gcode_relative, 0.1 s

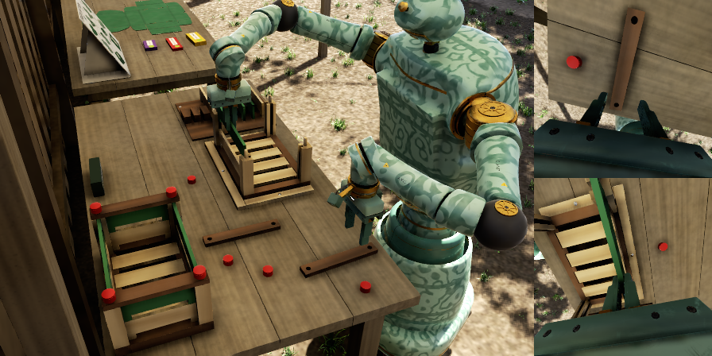R 597 -191 156, 0 0 -100, 100 1 0, 7. L 417 239 66, 0 0 -100, 6 -100 0, 54. Base. Camera 918 1011 869, -27 -76 -59, -94 34 0

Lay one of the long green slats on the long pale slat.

T1 G91 G1 X-0.1 Y0.3 Z-8.9 A0.0 B0.0 C0.0 S0.0
